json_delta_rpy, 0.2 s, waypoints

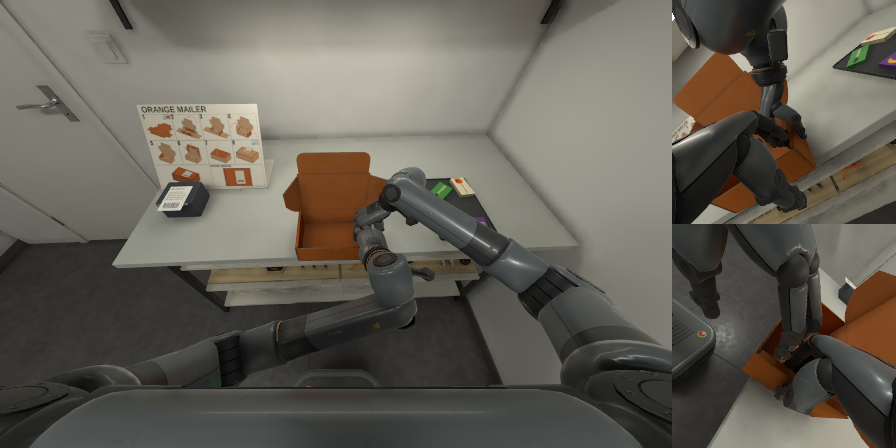R 531 -109 860, -1 -16 -99, 0 99 -16, 4, tips 17 39 122, 25 59 124, 6 60 124, -14 61 120. L 444 -96 908, 23 4 -97, -97 -11 -23, 77, tips 16 0 124, 28 -93 125, 6 -93 125, -17 -93 121. Base. Head 0 52. Camera 125 -1 1445, 62 0 -79, 0 -100 0

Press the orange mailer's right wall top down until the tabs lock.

{"right": {"position": {"x": 0.3, "y": -0.3, "z": -2.2}, "rotation": {"roll": -0.2, "pitch": 0.1, "yaw": -0.2}, "grip": 0.00, "thumb": {"thumb_x": 3.6, "thumb_y": 23.2, "thumb_z": -10.9}, "index": {"index_x": -1.0, "index_y": -13.0, "index_z": -4.0}, "middle": {"middle_x": 0.0, "middle_y": -8.6, "middle_z": -3.4}, "ring": {"ring_x": 0.0, "ring_y": -2.8, "ring_z": -0.9}}, "left": {"position": {"x": 0.2, "y": 0.4, "z": -1.0}, "rotation": {"roll": -0.2, "pitch": 0.2, "yaw": -0.2}, "thumb": {"thumb_x": 0.1, "thumb_y": -0.1, "thumb_z": 0.0}, "index": {"index_x": 0.1, "index_y": 0.2, "index_z": 0.0}, "middle": {"middle_x": 0.0, "middle_y": -0.1, "middle_z": 0.0}, "ring": {"ring_x": 0.3, "ring_y": -0.2, "ring_z": 0.0}}, "base": {"forward": 0.1, "left": 0.0, "turn_left": 0.0}, "head": {"pan": 0.0, "tilt": -0.1}}
